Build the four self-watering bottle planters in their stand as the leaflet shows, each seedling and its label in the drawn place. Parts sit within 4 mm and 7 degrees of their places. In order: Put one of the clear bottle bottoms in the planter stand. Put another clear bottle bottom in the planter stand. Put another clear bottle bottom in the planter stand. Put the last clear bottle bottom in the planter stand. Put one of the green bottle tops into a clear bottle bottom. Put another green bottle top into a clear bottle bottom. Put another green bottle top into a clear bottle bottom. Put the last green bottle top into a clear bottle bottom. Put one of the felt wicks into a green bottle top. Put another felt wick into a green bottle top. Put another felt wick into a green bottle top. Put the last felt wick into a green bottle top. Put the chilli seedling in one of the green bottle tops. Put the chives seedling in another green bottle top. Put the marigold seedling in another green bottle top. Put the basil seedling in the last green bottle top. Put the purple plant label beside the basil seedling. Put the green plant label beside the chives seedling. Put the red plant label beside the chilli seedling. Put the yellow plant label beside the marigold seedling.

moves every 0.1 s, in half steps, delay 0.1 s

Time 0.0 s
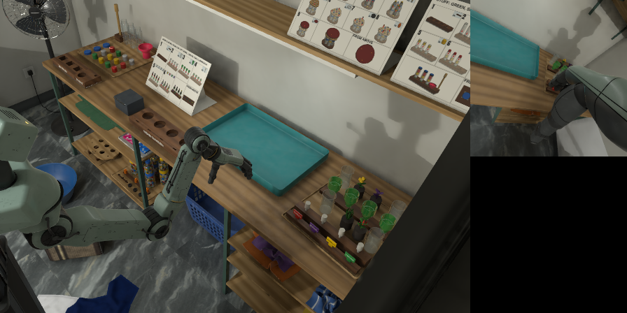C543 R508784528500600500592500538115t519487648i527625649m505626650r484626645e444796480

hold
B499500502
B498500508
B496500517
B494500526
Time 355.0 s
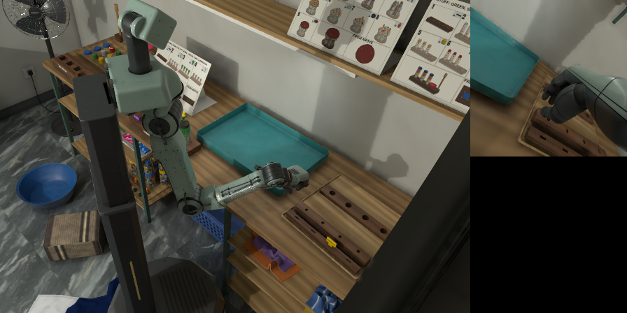C543 R579818540513598512574483565016t519539649i531574650m508573650r487548580e477807517

R560514415497502503500
R560514415496502504500
R559514413
R557514412496502501500
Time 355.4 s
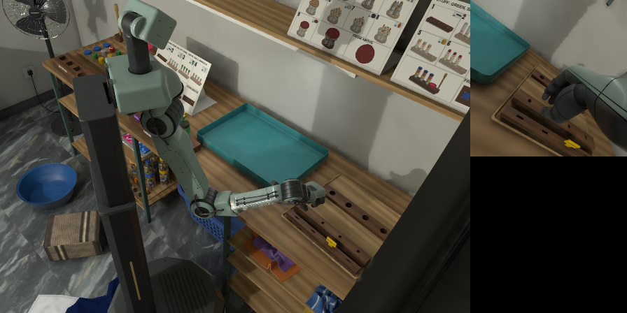C543 R593821520511599510574485565016t519539649i531574650m508573650r487548580e491803510

R557514412
R559514413497502503500
R556516413497502503500
R550512424
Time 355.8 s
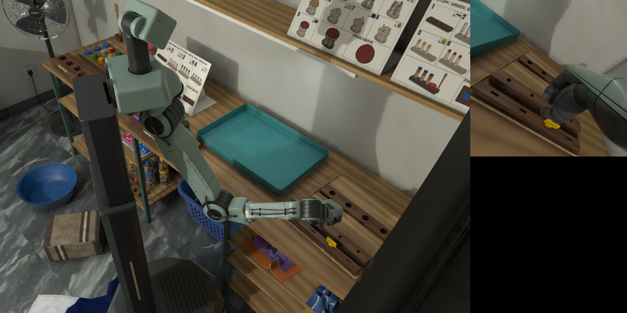C543 R604825503509599509575488565016t519539649i531574650m508573650r487548580e500798503

R536508442497502500500
R521504467
R508502488
hold
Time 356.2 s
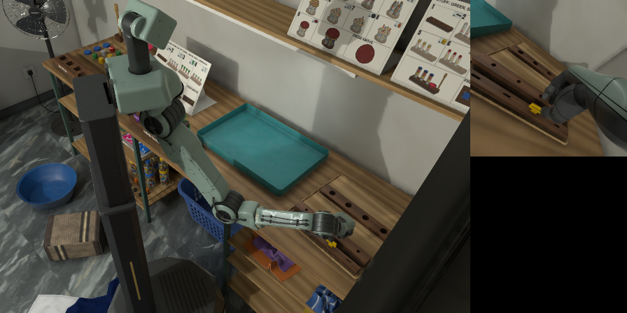C543 R611826492508599508576489565016t519539649i531574650m508573650r487548580e509791496

hold
R500500503
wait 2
R500502500
R500520500
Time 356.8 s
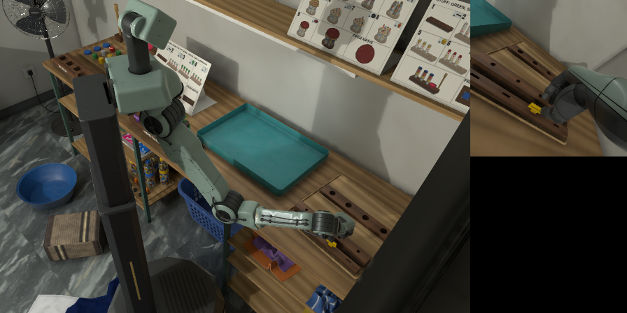C543 R611826492508599507576489564016t519539649i531574650m508573650r487548580e509791496

R500538503499502501500t500502500i500497500m500497500
R500542503t500505500i500494500m500494500
R500534500t500505500i500494500
R499520499t500505500i500493500m500494500
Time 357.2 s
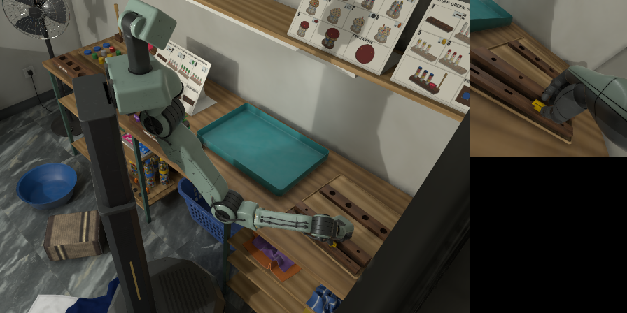C543 R611834492508599507576490564009t519542649i531570650m508569650r487548580e508792497

Rt500505500i500493500m500494500
Rt500504500m500495499
Rt500502499i499498499m500499499
Rt501506498i499497498m500498498r500500498
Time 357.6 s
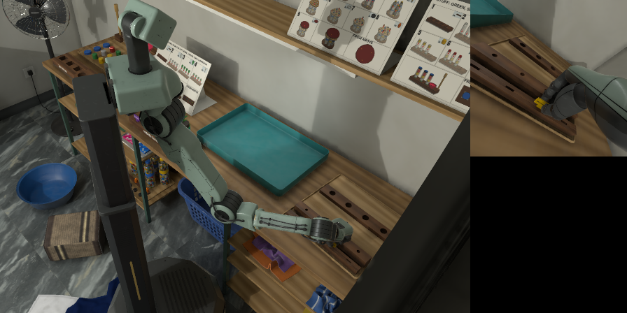C543 R611836492508599507576490564001t519544649i532564651m508565651r487548580e508792497

Rt501510496i498496497m499496497r500500496
Rt502511497i499495498
Rm499495498r500500496
Rr500500497
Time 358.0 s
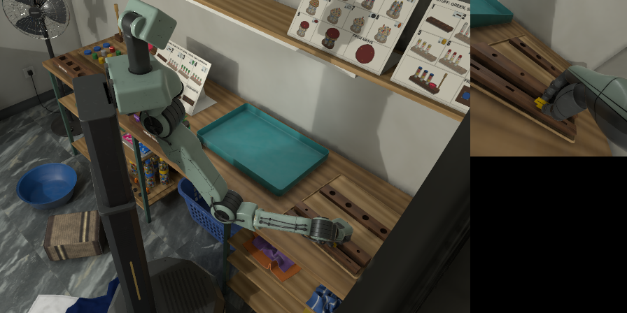C543 R611836492508599507576490564000t519546648i531564650m508565650r487548576e508792497

Ri499494498r500500497
Rr500501497
hold
R500498500r500501497
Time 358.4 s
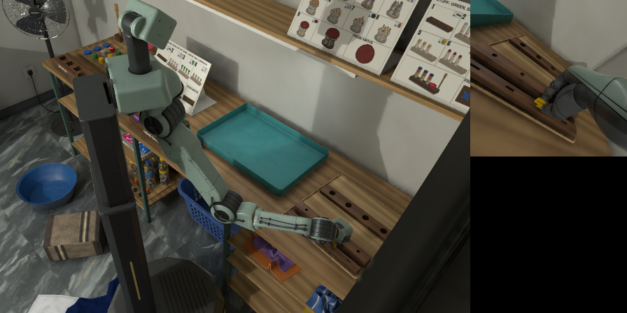C543 R611836492508599507576490564000t519546649i531564650m508565650r487549572e508792497

R500482500
R500466503r500501497
R492456512
R482454525
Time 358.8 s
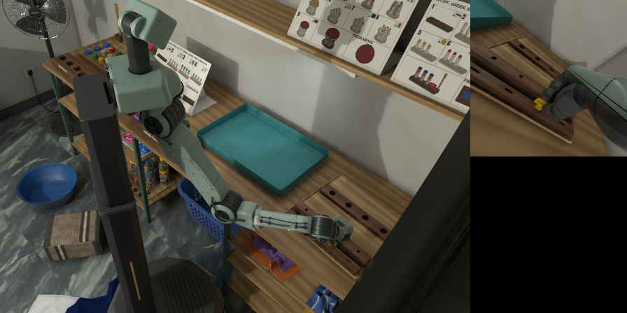C543 R611831493508599506576490564000t519546649i531564650m508565650r487550569e508792498

R473466536501498499500r500502499
R470480541
R479492527
hold
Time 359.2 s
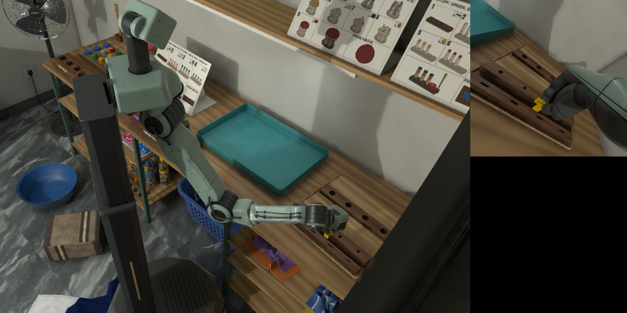C543 R606824500509599507576489564000t519546649i531564650m508565650r487552567e504795501

hold
hold
hold
hold
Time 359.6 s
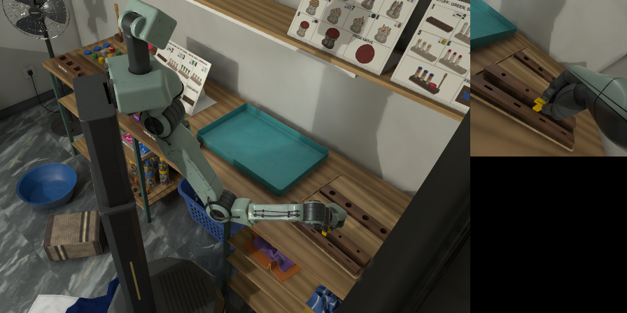C543 R605824500509599507576489564000t519546649i531564650m508565650r487552567e503796501

R483498523
R464498550501500499500
R450494570
R443488583503498497500
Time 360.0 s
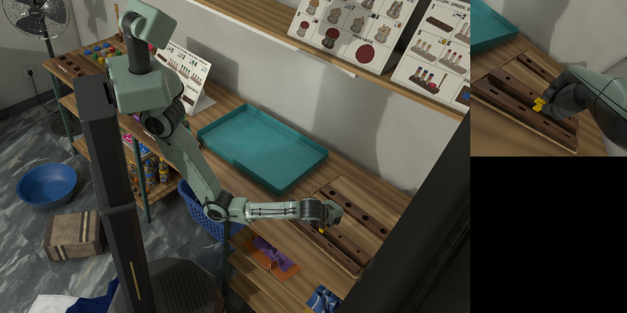C543 R600824508509599508576488564000t519546649i531564650m508565650r487552567e496800506

R437486585503498497500
R439484584503500497500
R439482584
R439482584503498497500
